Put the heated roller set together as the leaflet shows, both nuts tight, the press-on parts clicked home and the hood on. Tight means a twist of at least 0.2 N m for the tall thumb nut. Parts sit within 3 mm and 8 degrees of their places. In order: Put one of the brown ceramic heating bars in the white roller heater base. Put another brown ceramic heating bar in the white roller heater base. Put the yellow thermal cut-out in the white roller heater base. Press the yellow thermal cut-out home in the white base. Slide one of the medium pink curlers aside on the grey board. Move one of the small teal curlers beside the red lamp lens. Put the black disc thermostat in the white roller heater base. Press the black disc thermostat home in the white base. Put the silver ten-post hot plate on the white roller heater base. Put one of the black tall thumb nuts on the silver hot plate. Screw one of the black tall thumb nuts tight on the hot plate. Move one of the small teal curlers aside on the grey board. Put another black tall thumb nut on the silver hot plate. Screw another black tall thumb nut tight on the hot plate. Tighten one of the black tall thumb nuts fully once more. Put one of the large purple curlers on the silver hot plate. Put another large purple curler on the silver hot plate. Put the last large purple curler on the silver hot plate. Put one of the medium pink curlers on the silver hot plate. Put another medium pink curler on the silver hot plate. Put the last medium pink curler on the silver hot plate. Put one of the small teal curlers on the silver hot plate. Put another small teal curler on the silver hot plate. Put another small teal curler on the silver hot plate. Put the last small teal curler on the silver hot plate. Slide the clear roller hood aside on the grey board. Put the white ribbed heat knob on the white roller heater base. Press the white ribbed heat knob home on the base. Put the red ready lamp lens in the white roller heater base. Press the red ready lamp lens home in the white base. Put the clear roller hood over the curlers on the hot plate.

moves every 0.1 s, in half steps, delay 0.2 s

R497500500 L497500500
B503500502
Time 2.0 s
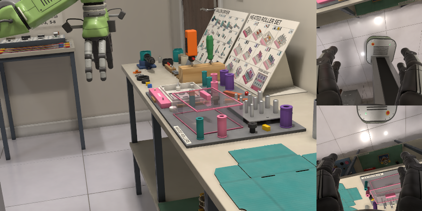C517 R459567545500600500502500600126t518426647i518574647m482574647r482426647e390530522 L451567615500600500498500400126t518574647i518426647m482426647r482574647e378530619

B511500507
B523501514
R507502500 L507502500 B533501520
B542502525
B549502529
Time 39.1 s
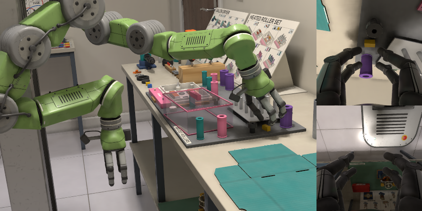C517 R463645541500600500478500598059t518462647i518537647m482538647r482463647e399577497 L577610548540590519458500591031t518524646i518477646m482477647r482523647e490552583

L498512501m500505500r500495500
Lt500496500i500504500m500504500r500496500
Lt500493498i500510497m500511497r500489497
Lt500485494i500522491m500522491r500478491
Lt500481492i500527487m500525487r500475487
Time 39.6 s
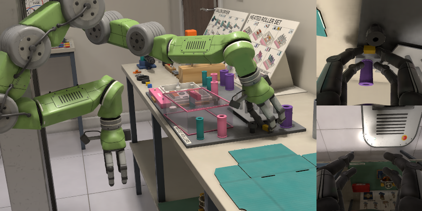C517 R463645541500600500478500598059t518462647i518537647m482538647r482463647e400577497 L577613548540590518458500591021t518518646i518482646m482484646r482516646e490552582

L497496502t500487495i500519492m500511495r500489495
L497482502t500491497i500514495m500503499r500497499
L497462502t500493497i500511496m500499500r500501500
L495436506t500494498i500508497m500498501r500502501
L490418517t500496498i500506498m500496501r500504501
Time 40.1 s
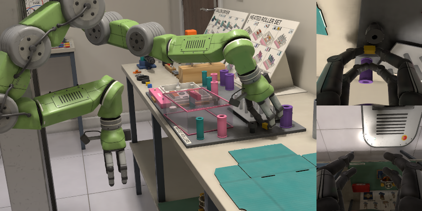C517 R463645541500600500478500598059t518462647i518537647m482538647r482463647e400577497 L577610548540590518458500591019t518518646i518483646m482494642r482506642e490553583

Re498502501 L478420541501502502500e483500524
Re498504501 L462436564501504502500t500495498i500507498m500498501r500502501e470520541
Re498504501 L451460582501504502500t500492497i500510496m500503499r500497499e459538552
Re498504501 L447480590501504502500t500489496i500515494m500508497r500493497e452544557
L445494591501504502500r500493497
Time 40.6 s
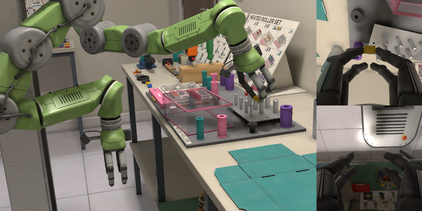C517 R463645541500600500478500598059t518462647i518537647m482538647r482463647e399578497 L571592558541590517460501592020t518518646i518482646m482490644r482510644e485554589

L446500593501504502500t500488497i500516495m500506498r500494498
R498500501e500490503 L446504593501504502500t500489497i500515495m500504499r500495499
L445504594502506503500t500490497i500514495m500503499r500497499
Re500490500 L445504594504506502500t500493497i500511496m500501500r500500501
L446504593503504500500t500495498i500508498m500497501r500503501
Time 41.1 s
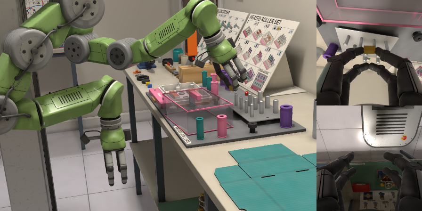C517 R463645541500600500478500598059t518462647i518537647m482538647r482463647e399578498 L556591583542590514465502594019t518517646i518482646m482494643r482506643e471567605

L446504593501504502500t500496499i500506499m500495502r500504502
L446504593502506503500t500497499i500504499m500495502r500505502
L446504593502506503500t500498499m500495501r500505501
L446506593501506502500i500503499m500496501r500504501
L446510593501504502500t500498499m500497501r500503501e436510534
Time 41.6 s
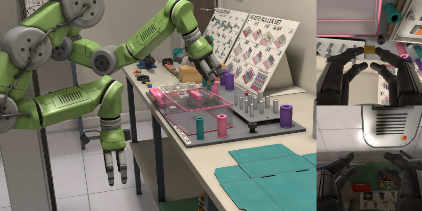C517 R463645541500600500478500598059t518462647i518537647m482538647r482463647e399578498 L540591610543590512472501596021t518518647i518482647m482488645r482512645e451575622

L448516592501504502500t500496499i500505498m500501500r500499500e437510526
L450530588501504502500t500493498i500509497m500505498r500495498e436516521
L454546577501504502500i500510497m500506498r500494498
L468556555t500493498r500495498
L481560531t500494498i500509497m500501500r500499500
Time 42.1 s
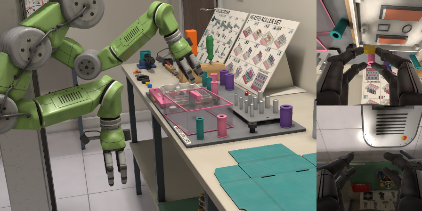C517 R463645541500600500478500598059t518462647i518537647m482538647r482463647e399578497 L526598634543590509477501597020t518518646i518482646m482490644r482510644e433580628

L492550513501500502500t500495499i500507498m500498501r500502501
L498534504t500497499i500505498m500496501r500504501
L498516501i500504499m500496501r500504501
Lt500497499i500503499m500496501r500504501
Lt500498499
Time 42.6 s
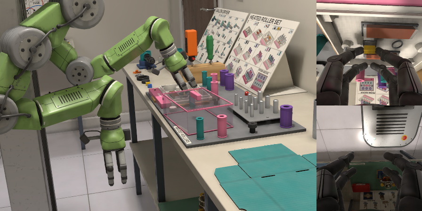C517 R463645541500600500478500598059t518462647i518537647m482538647r482463647e400578497 L524609638542590509477501597020t518518647i518482647m482488645r482512645e428585628

L500500500t500497499i500505499m500499501r500501501
Lt500496499i500506498m500502500r500498500
Lt500494499i500508498m500504499r500496499
hold
L502502499t500496498i500506498m500501499r500500499
Lt500497498i500505498m500498500r500502500
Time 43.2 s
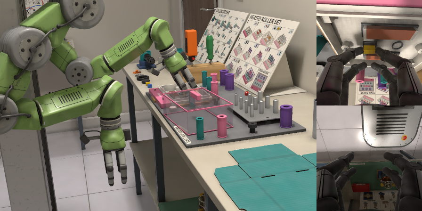C517 R463645541500600500478500598059t518462647i518537647m482538647r482463647e400578497 L524609638542590509477500597020t518518647i518482647m482489645r482511645e428585628

Lt500498499i500504499m500497501r500503501
Lm500497501r500503501
Lt500495499i500507498m500501500r500499500
Lt500494498m500503499r500497499
L500502503500502500500
L500506503t500496499i500506498m500501500r500499500
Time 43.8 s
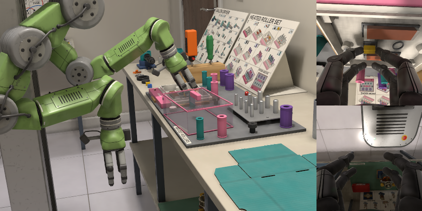C517 R463645541500600500478500598059t518462647i518537647m482538647r482463647e400578497 L524609637542590509477500597020t518518647i518482647m482488645r482512645e428585628

L500508503t500497499i500505499m500498501r500502501
L501510502t500498499i500504499m500497501r500503501
L500510500m500497501r500503501
L500508500i500503499
Li500504499
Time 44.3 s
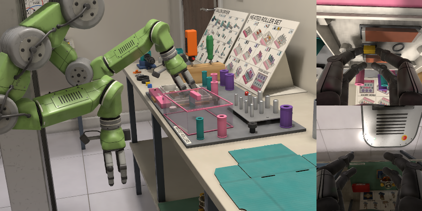C517 R463645541500600500478500598059t518462647i518537647m482538647r482463647e400578497 L524612638542590509478500598021t518518647i518482647m482487645r482513645e427586628

Lt500495499i500507498m500503499r500497499
Lt500494498i500508497m500504498r500496498
hold
Lt500497499i500504499m500501500r500499500
Lt500501500i500500501m500497501r500503501
Li500499500m500496501r500504501
Lt500502500i500498500m500496501r500504501
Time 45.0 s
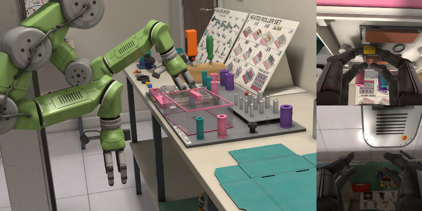C517 R463645541500600500478500598059t518462647i518537647m482538647r482463647e400578497 L524612638542590509478500598020t518518646i518482646m482490644r482511644e427586628

Lt500503500i500497500m500496501r500504501
Lt500503500i500497500m500496500r500504500
Lt500503500i500496500m500497500r500503500
Lt500503500
L500494500i500496501
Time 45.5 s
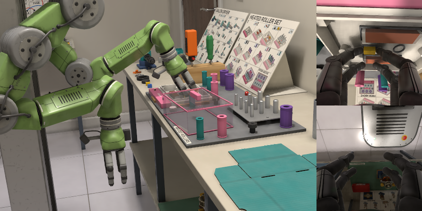C517 R463645541500600500478500598059t518462647i518537647m482538647r482463647e400578497 L524612638542590509478501598025t518521646i518480646m482484645r482516645e427586628

L500480500
L500474500t500499501i500499501m500497501r500503501
L500482500i500501500m500496501r500504501
L500492500t500498500m500496501
hold
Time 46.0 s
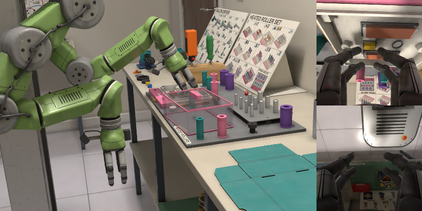C517 R463645541500600500478500598059t518462647i518537647m482538647r482463647e400578497 L524608638542590509478500598030t518523647i518476647m482481646r482519646e428584628

hold
Lt500497500i500503500m500503500r500498500
Lt500492500i500509500m500508500r500492500
Lt500496500i500504500m500503500r500497500
Lt500491497i500515495m500514495r500486495
Lt500498500i500503500m500502500r500498500
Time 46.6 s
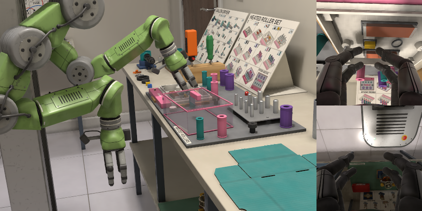C517 R463645541500600500478500598059t518462647i518537647m482538647r482463647e400578497 L524608638542590509478500598019t518517647i518482647m482483647r482517647e428584628

Lt500497501i500504501m500503501r500497501
Lt500499501i500500502m500500502r500500502
Lt500492497i500512495m500511496r500489496
Lt500481490i500528484m500527485r500473485
Lt500497499i500505498m500504498r500496498
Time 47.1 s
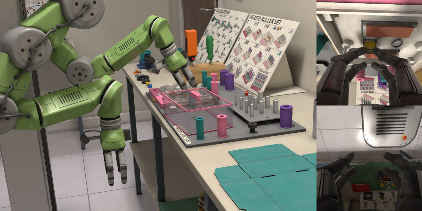C517 R463645541500600500478500598059t518462647i518537647m482538647r482463647e400578497 L524608638542590509478500598008t518512647i518488647m482488646r482512646e428584628

Lt500499500i500503500m500503499r500497499
L500504500t500502501i500498501m500498501r500502501
L501510502m500499501
L501512502t500503501i500494502m500496502r500504502
L501516502501500502500t500502502i500496502r500503502
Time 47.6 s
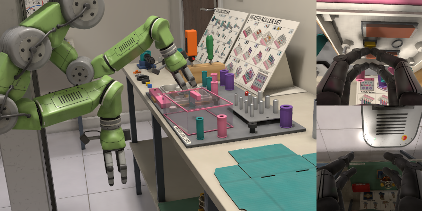C517 R463645541500600500478500598059t518462647i518537647m482538647r482463647e400578497 L524608638542590509478500598000t518508645i518494644m482493645r482507645e428585628

L503520500t500501501i500500501m500501500r500499500
L503524500t500497499i500506498m500508496r500492496
Lt500494498i500510496m500513494r500487494
L504522502t500495498i500509497m500510496r500491496
Lt501494498i500509496m500510496r500491496
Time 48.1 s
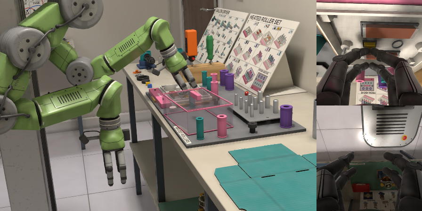C517 R462645541500600500478500598059t518462647i518537647m482538647r482463647e400578497 L524609638542590510478499598000t518508644i518494644m482494644r482506644e429585628

hold
L503516500
L502496499t500501500i500502499m500503498r500497498
L507470500498500504500t500510502i500489502m500490501r500509501
L536446502496500515500t500516502i500481503m500482502r500517502
L562438500494500529500t500515502i500481503m500483502r500517502
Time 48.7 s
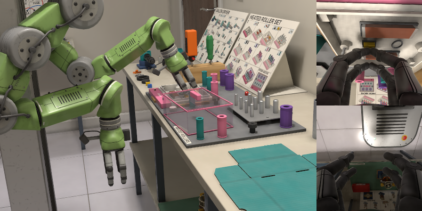C517 R463645541500600500478500598059t518462647i518537647m482538647r482463647e400578497 L524609638541591510478499598000t518508644i518495644m482494644r482506644e429585628

Re499500498 L576448500491500536500e645422509
Re498492504 L580462499491500536500e640418510
L579474497493500535500m500498500
L573482499492500530500
Re500502500 L556492499495500521500e581438506
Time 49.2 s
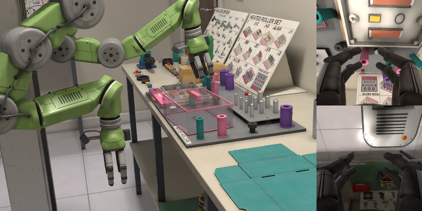C517 R463645541500600500478500598059t518462647i518537647m482538647r482463647e400578497 L542595638513599504478499598033t518525647i518475647m482476646r482524646e467562631

L527508500499500508500e537474503
L504516499
L496512501
L497504500499500498500
hold
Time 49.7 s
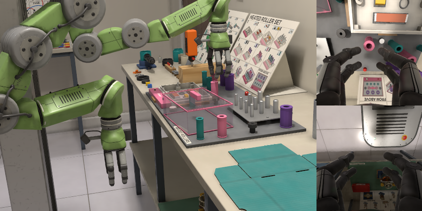C517 R463645541500600500478500598059t518462647i518537647m482538647r482463647e400578497 L552596638500600501478499598034t518525647i518475647m482476646r482525646e478555632

hold
L499510498
L498520497
L496526498
L497524500t500497500i500503500m500502500r500498500
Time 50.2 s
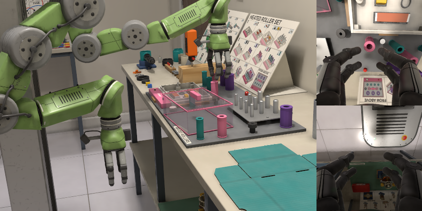C517 R463645541500600500478500598059t518462647i518537647m482538647r482463647e400578497 L552597637500600500478500598034t518525647i518475647m482476646r482525646e478556632

L498520501t500495500i500505500m500505500r500496500
L498512501t500495500i500505500
Lt500496500i500504500m500505500r500496500
Lt500496499i500506498m500505499r500495499
L499500498t500487495i500519492m500517493r500483493
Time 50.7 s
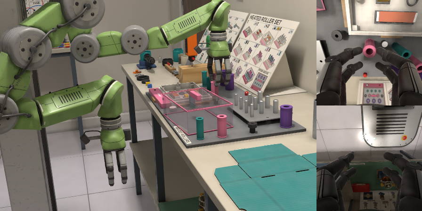C517 R463645541500600500478500598059t518462647i518537647m482538647r482463647e400578497 L552603637500600500478500598026t518521647i518479647m482479646r482522646e477560632

Lt500480491i500529486m500526487r500474488
L498496501t500484493i500524490m500517492r500483492
L500484500t500484494i500522492m500507498r500493498
L508474497t500487496i500519494m500504500r500496500
L537482483t500488496i500517494m500502500r500498500
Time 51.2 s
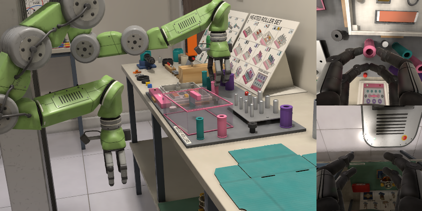C517 R463645541500600500478500598059t518462647i518537647m482538647r482463647e400578497 L552603637500600500478500598021t518519646i518482646m482495641r482506641e478559632

L565496473t500490497i500515495m500500501r500500501
L572504470t500492497i500511496m500497501r500503501
L562508473t500494498i500508498m500495502r500506502
L537510483t500495499i500506499m500493502r500507502
L513512493t500496499i500505499m500493502r500506502
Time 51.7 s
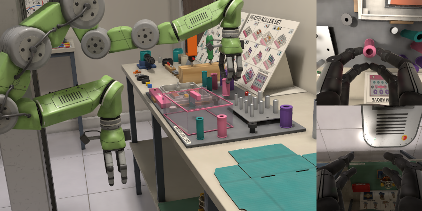C517 R463645541500600500478500598059t518462647i518537647m482538647r482463647e400578497 L563600632499600500478499598022t518519647i518481646m482493643r482508643e489555630

L500508500t500497499i500505498r500505501
Li500504499m500496501r500504501
L498500501m500498501r500502501
Lt500494498i500508497m500503499r500497499
Li500508498
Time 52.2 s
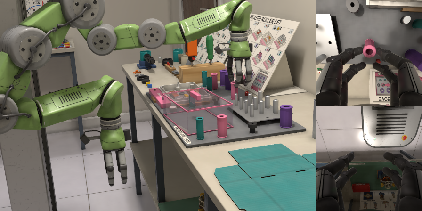C517 R463645541500600500478500598059t518462647i518537647m482538647r482463647e400578497 L568603630500600500478500598023t518520647i518480647m482485645r482516645e493555629

Lt500498500i500502500m500501500r500499500
Lt500501500i500499500m500497500r500503500
Lt500502500i500498500m500496501r500504501
Lt500502500i500498500m500496501r500504501
Lt500503500i500497500m500496501r500504501
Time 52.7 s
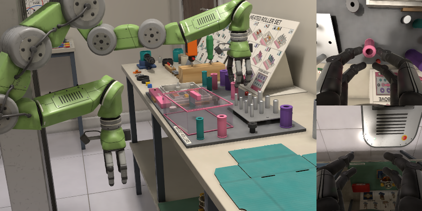C517 R463645541500600500478500598059t518462647i518537647m482538647r482463647e400578497 L569603630500600500478500598024t518520647i518480647m482486645r482515645e493555629

Lt500503500i500497500m500496500r500503500
Lm500496500r500503500
Lm500496501r500503501
Lr500503501
L498496501m500497501
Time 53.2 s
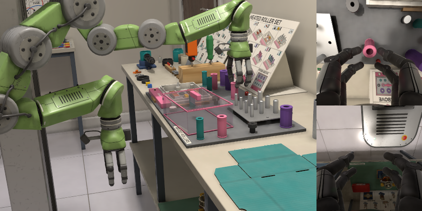C517 R463645541500600500478500598059t518462647i518537647m482538647r482463647e400578497 L569603630500600500478500598032t518524647i518476647m482480646r482520646e493555629

L497480502m500498500r500502500
L491464509500502500500t500499500i500501500m500501500r500499500
L472458533500514500500t500495498i500507498m500507498r500494498
L450460561500528500500t500498500i500503500m500502500r500498500
L436470578500536500500t500496499i500507498m500505499r500495499
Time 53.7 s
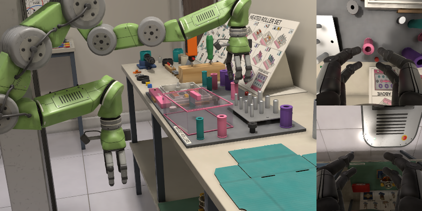C517 R463645541500600500478500598059t518462647i518537647m482538647r482463647e400578497 L567598631500600500480500598032t518524647i518476647m482477647r482523646e493553629

L430482585500540500500t500501501i500499501m500498501r500502501
L437496577500534503500
Re500502500 L448504562501526504500i500497501e461490521
L470514537501516502500
L488522514501506502500
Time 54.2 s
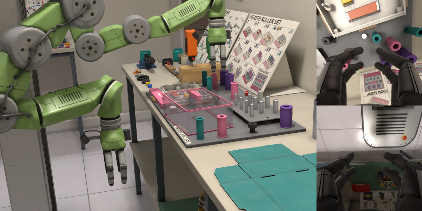C517 R463645541500600500478500598059t518462647i518537647m482538647r482463647e399578497 L551593651501600500511500599026t518522647i518479647m482479647r482521646e479551637

L497516502
hold
hold
hold
hold
hold
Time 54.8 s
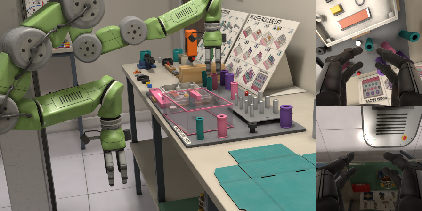C517 R463645541500600500478500598059t518462647i518537647m482538647r482463647e400578497 L549596655500600500516500599027t518522647i518478647m482479647r482521646e476552639

L496498501
hold
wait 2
L499508498
L499520496
L499526496
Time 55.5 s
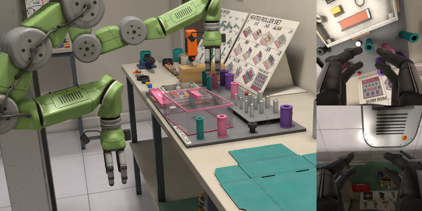C517 R463645541500600500478500598059t518462647i518537647m482538647r482463647e400578497 L548597655500600500516500599027t518522647i518478647m482479647r482521646e475553639

L499524498t500497500i500503500m500503500r500498500
L498520501t500495500i500506500m500505500r500495500
L498512501t500494500m500505500
Lm500504500r500495500
Lt500494498i500509497m500508497r500493498
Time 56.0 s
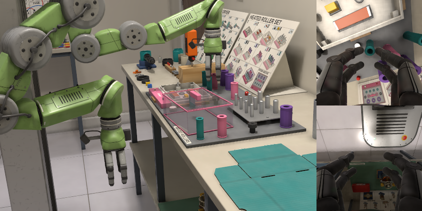C517 R463645541500600500478500598059t518462647i518537647m482538647r482463647e400578497 L549603654500600500516500599019t518518647i518482647m482483647r482518646e475557638

Lt500489495i500518492m500516493r500485494
Lt500488494i500519491m500516492r500485493
Lt500491496i500514494m500506497r500494497
L499486498t500492497i500511496m500501500r500499500
L505474496i500512496
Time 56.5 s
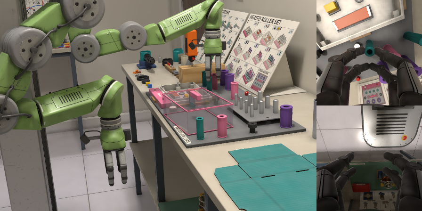C517 R463645541500600500478500598059t518462647i518537647m482538647r482463647e400578497 L549603654500600500516500599016t518516646i518485646m482495642r482507642e475557638

L529474486t500490496i500513495m500503499r500497499
L557480476
L574488469t500491496m500502499
L579496466
L565508470t500492497i500512496r500498499
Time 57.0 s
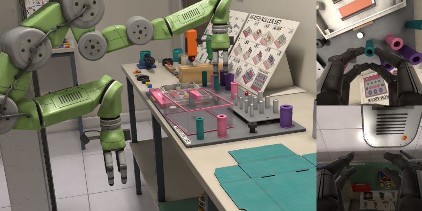C517 R463645541500600500478500598059t518462647i518537647m482538647r482463647e400578497 L559598650499600500516500599016t518516646i518484646m482494642r482507643e486551638

L545516480
L522518489499502496500t500491497i500514495m500503499r500497499
L505518496
L498512501
L498504501i500512495m500502499r500498499
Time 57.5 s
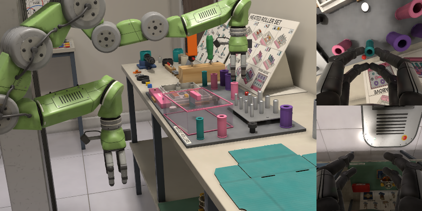C517 R463645541500600500478500598059t518462647i518537647m482538647r482463647e400578497 L570602645500600500517500599016t518516646i518484646m482494643r482507643e495550636

hold
Lt500492497i500511496m500501500r500499499
Lt500494498i500508497
Lt500498499i500503499m500501500r500499500
Lt500501500i500499500m500500499r500500501
Lt500501500i500499500m500499500r500501500
Lt500502500i500498500m500498500r500502500
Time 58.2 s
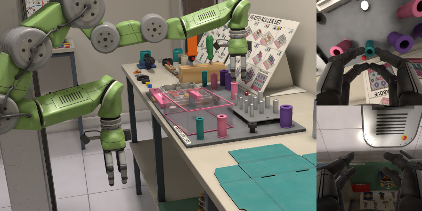C517 R463645541500600500478500598059t518462647i518537647m482538647r482463647e400578497 L570603645500600500517500599018t518517646i518484646m482494643r482508643e494551636

Lt500502500i500498500m500497500r500503500
Lt500503500i500497500m500496500r500503500
Lt500502500m500492502r500507501
Lt500501500m500491503r500508502
Lm500492503r500508502
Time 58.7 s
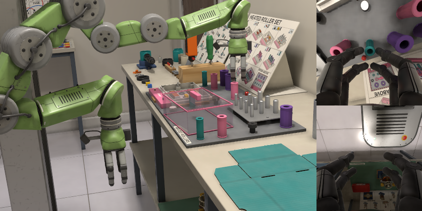C517 R463645541500600500478500598059t518462647i518537647m482538647r482463647e400578497 L570603645500600500517500599023t518520646i518481646m482491643r482511644e494551636

L498496501m500494502r500505502
L497484500r500503501
L491470501500498497500m500499501
L468470503499486488500t500496499i500505499m500505499r500496499
L441478508496474478500t500499500i500501500m500500501r500500501e417550498
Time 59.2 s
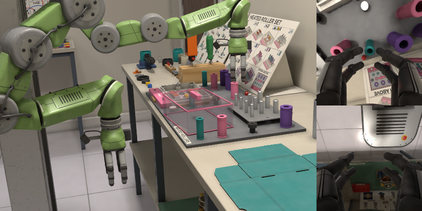C517 R463645541500600500478500598059t518462647i518537647m482538647r482463647e400578497 L570600645501600500517500599026t518521646i518479646m482480646r482520646e494550636

L425490509497468472500m500499500e393566495
Re500496503 L421504507501464470500r500502501
L430520506502464472500
L445536505502470476500
L461542504501480484500
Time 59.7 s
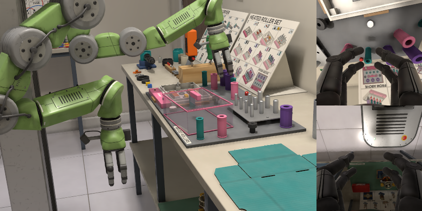C517 R463644541500600500478500598059t518462647i518537647m482538647r482463647e399577498 L554597647525597503490499599023t518520646i518481646m482480647r482520647e466568634

L481534501
L494522502500498500500
L498512501
hold
hold
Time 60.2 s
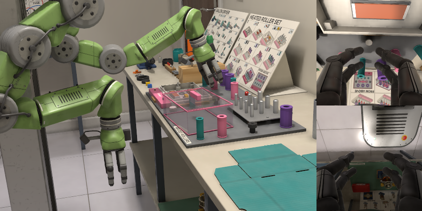C517 R463645541500600500478500598059t518462647i518537647m482538647r482463647e400578497 L548605648533594507478500598023t518520646i518481646m482480646r482520647e457576633

hold
L499508498
L499520496
L499526496
L499526498t500498500i500502500m500502500r500496500
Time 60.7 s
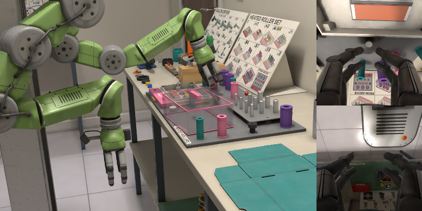C517 R463645541500600500478500598059t518462647i518537647m482538647r482463647e400578497 L548607647533594507478500598023t518520646i518481646m482480646r482520647e457577633

L500520500t500495500i500504500m500505500r500494500
L498512501i500505500
L498506501t500496500i500504500m500505500
Lt500494498i500510497m500509497r500489496
Lt500488495i500519492m500518492r500480491
